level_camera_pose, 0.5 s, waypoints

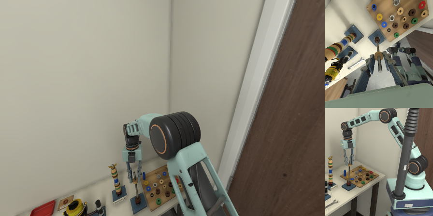R -149 579 406, 3 98 -21, 99 -1 10, 30. Base. Camera 800, 0 38 93, 100 0 0
R463645351503598479599499510030 B500500500

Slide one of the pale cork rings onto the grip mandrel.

R463667354505585448600501510026
